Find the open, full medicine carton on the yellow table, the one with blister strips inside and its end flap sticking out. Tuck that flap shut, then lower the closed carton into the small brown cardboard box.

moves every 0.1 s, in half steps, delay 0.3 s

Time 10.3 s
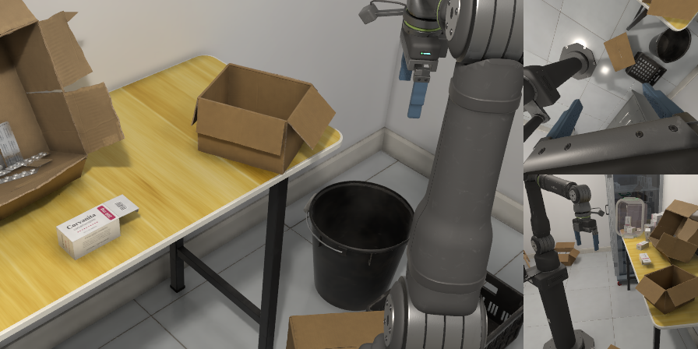C539 R573678533501600500502500600110

hold
R485506500500502500500
R463512497500506500500
R435522495500510500500
R410530494500514500500
R394538491500516500500
R392538491499516502500
R390538492499516502500
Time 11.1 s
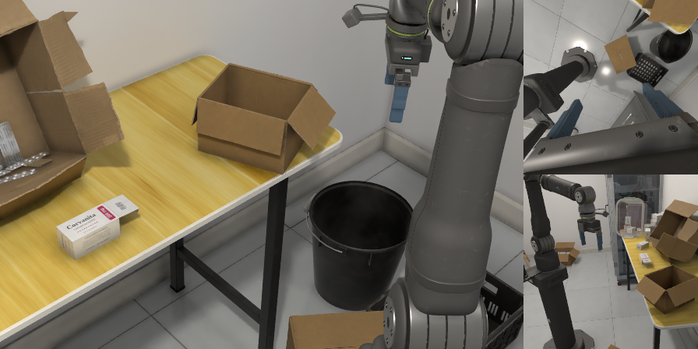C539 R564682532501600500507500600110

R390540492499518502500
R390540492500518500500
R388540492500518500500
R389538494499516502500
R390538492499518502500
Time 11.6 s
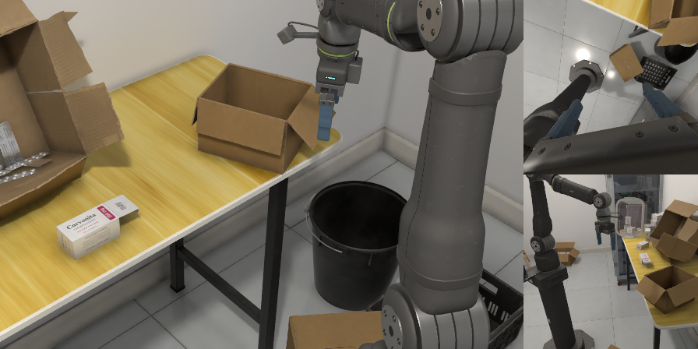C539 R537692530501600500522500598110

R392538493499518502500
R388538492499518502500
R390540492499516502500
R392538493502516501500
R389540494500516500500
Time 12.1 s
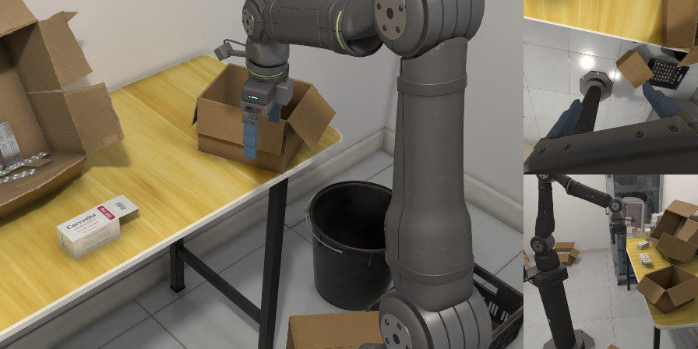C539 R508701528501600500537500593110

R389538494499516502500
R387540493499518502500
R390538490501518502500
R392538493499516502500
R392538493499516502500
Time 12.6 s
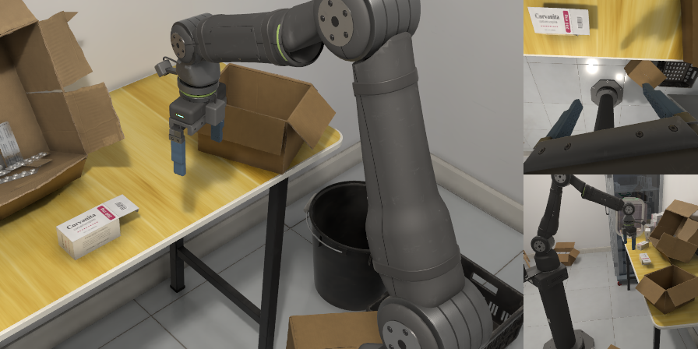C539 R477712526501600500552500586110

R390540492500516500500
R390540492502518501500
R393540493500516500500
R397542494499516502500
R412550495499514502500
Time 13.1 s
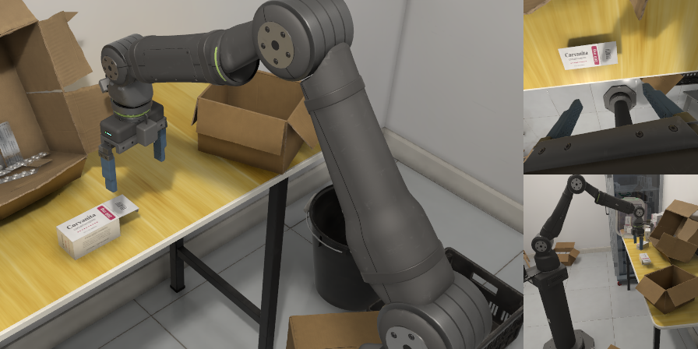C539 R452721524501600500563500578110

R437556496501510502500
R465552498
R486540498
R498522501500500500500
hold
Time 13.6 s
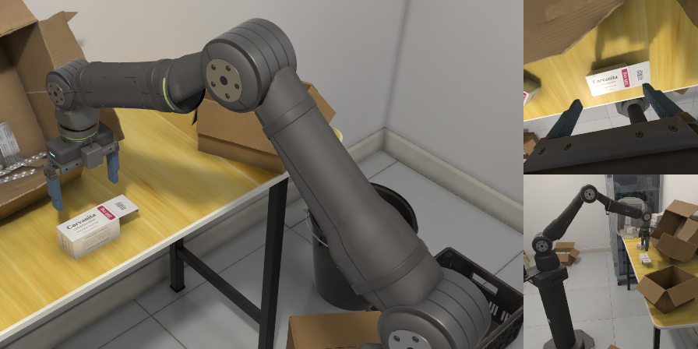C539 R430734522500600500572500570110

hold
hold
hold
R507520498
R511540497500502500500
R509548497
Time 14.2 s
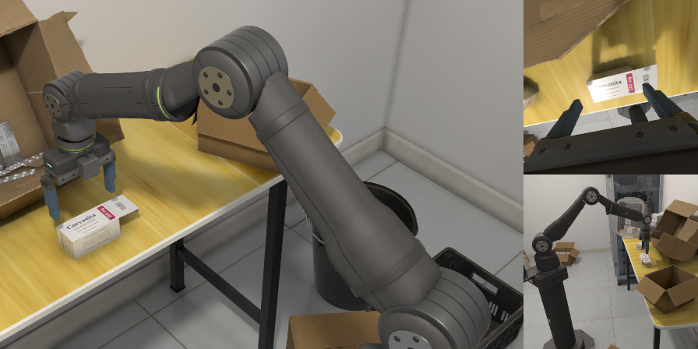C539 R429738522500600500572500570110

R502538499
R500532500
R500526500
R500520500
R500516500
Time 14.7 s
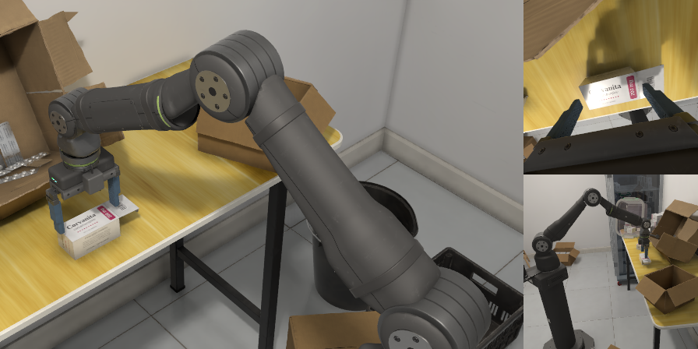C539 R431747522500600500572500569110

hold
R500504500
hold
R500502500500500500497
R500500500
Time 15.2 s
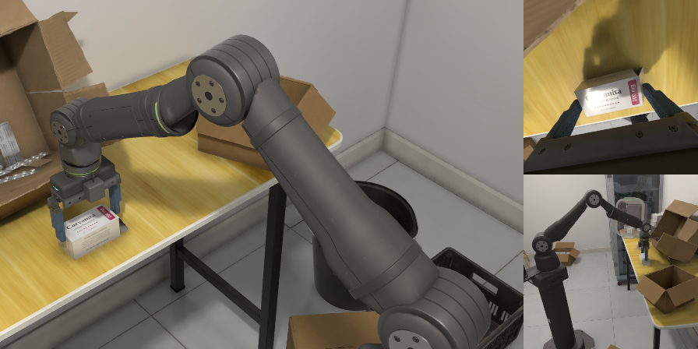C539 R431751522500600500572500569110

hold
R500500500499500502496
hold
R500500500500500500497
hold
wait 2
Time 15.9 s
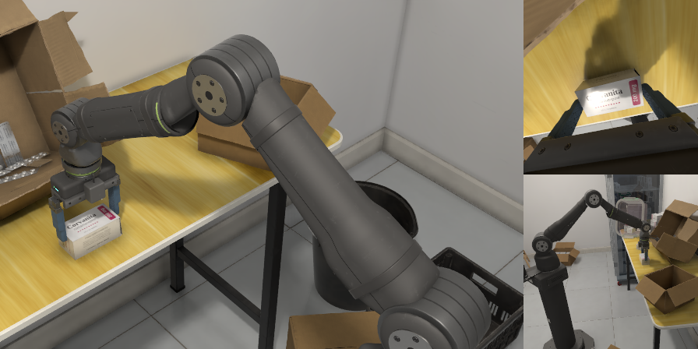C539 R431751522500600500572500569106

hold
R500476500
R502450501
R510422507500502500500
R522416517500504500500
R544418534500510500500
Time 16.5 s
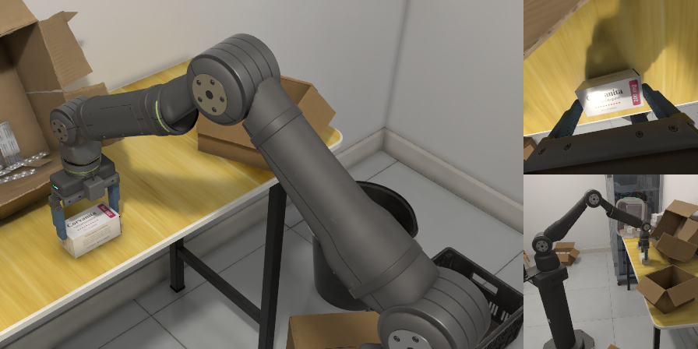C539 R431748522500600500572500569105

R563432548500514500500
R578450559500516500500
R584458561500516500500
R587462564500516500500
R584464563500516500500
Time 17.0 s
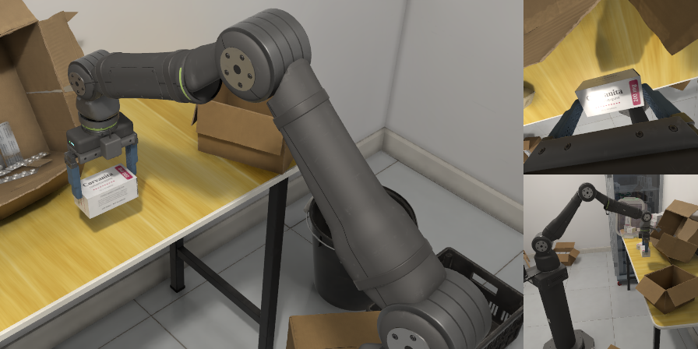C539 R441729529500600500577500564105

R586464568500518500500
R584466569500518500500
R583468573500518500500
R580470574501518498500
R579474578501518498500
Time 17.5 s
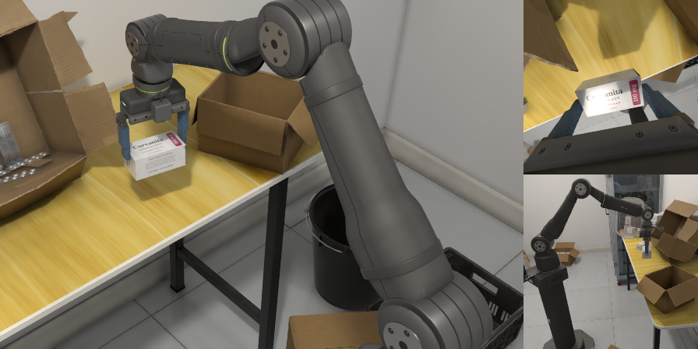C539 R463720546499600500586501551105

R574476581501518498500
R572480586500518500500
R568482585500518500500
R567488589500518500500
R564490592500518500500
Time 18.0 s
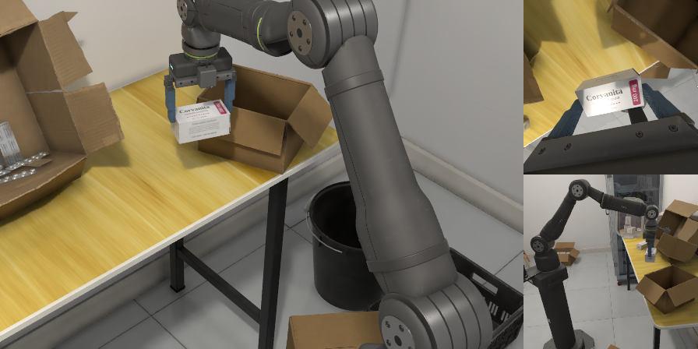C539 R483713566500600500593500537105

R563494598502520501500
R557494596502518499500
R554496593501516498500
R548498585500516500500
R540500568502514501500
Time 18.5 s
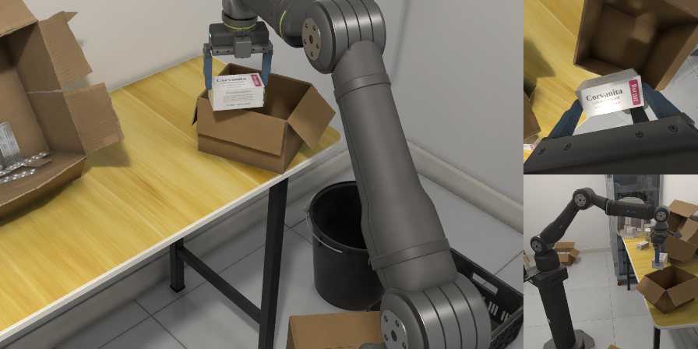C539 R499710589499600500598501521105

R527500548502510501500
R513498525
hold
R499498502
hold
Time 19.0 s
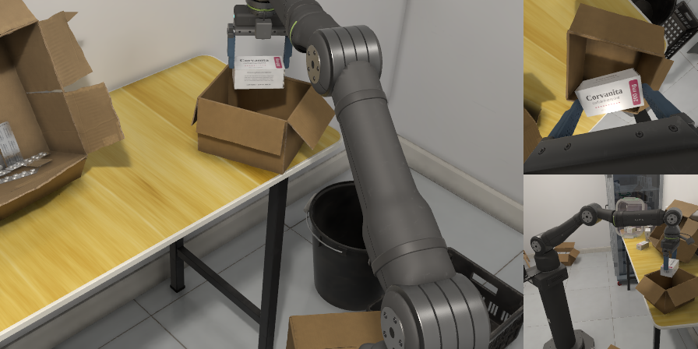C539 R509709607499600501600500510105

hold
hold
R494520498
R492546498
R492576498
R498592499
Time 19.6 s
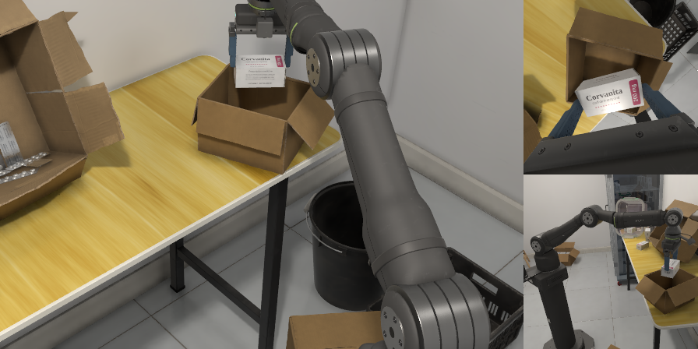C539 R509709607500600501600500510105

R498604499498500499500
R500604500
R500598500
R500584500
R500560500
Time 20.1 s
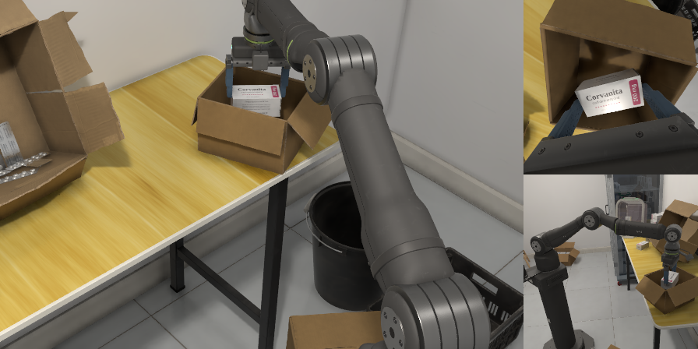C539 R508730607500600500600500510105

R500542500
R500530500
R500522500
R500510500
hold
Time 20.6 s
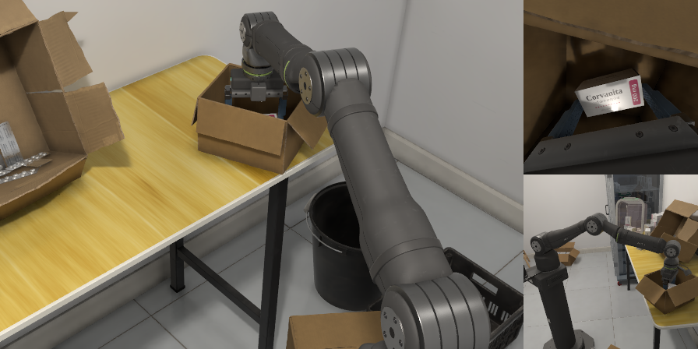C539 R508748607500600500600500510105

hold
R500500500500500500505
hold
hold
hold
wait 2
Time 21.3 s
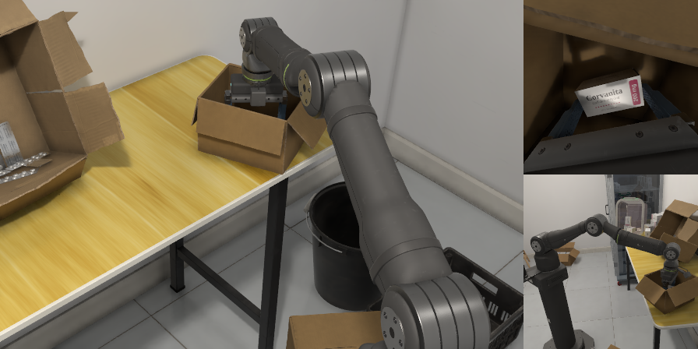C539 R508750607500600500599500510105

R500496500
R500476500
R500452500
R499424502
R500404500
R500392500
R500388500
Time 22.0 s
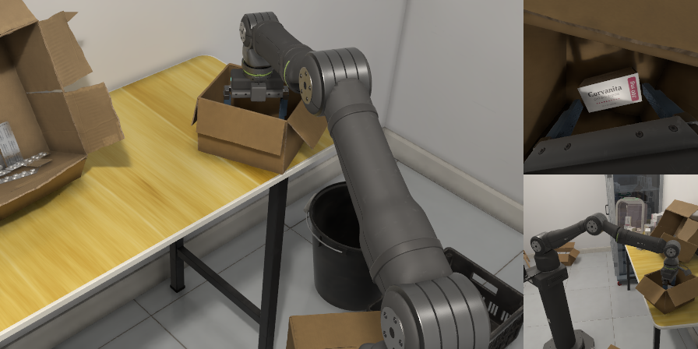C539 R508745607500600500599500510110

R501396498500500500500
R502402494
R502420494
R502446494
R501474496
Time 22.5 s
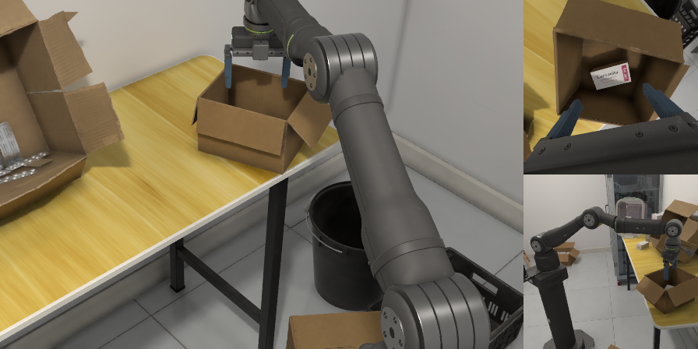C539 R508719607500600500600500510110

hold
hold
hold
hold
hold
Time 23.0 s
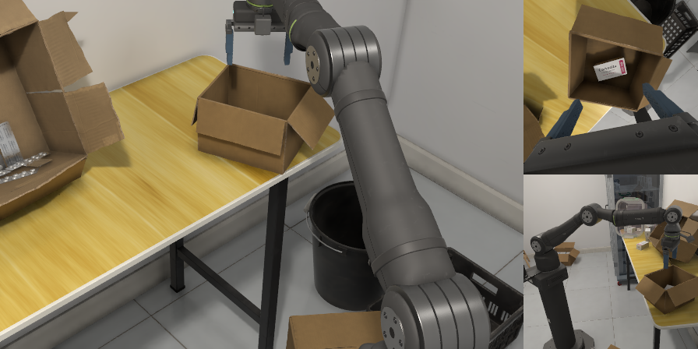C539 R508707606500600500600500510110

hold
hold
hold
hold
hold
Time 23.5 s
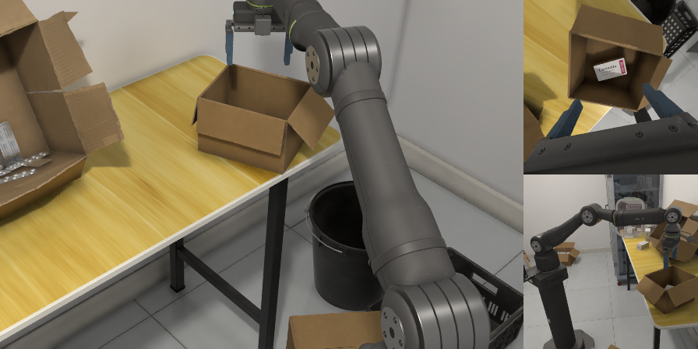C539 R508707606500600500600500510110

hold
hold
hold
hold
hold
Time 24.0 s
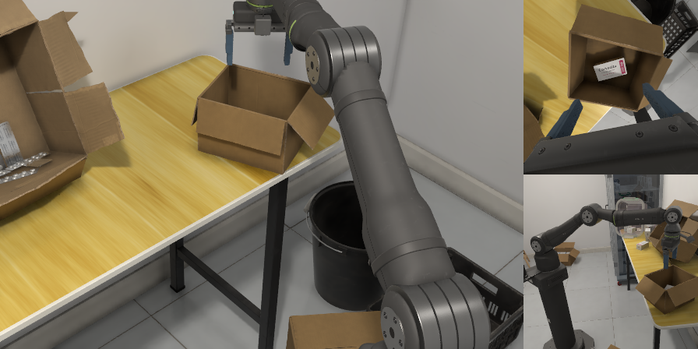C539 R508707606500600500600500510110

done
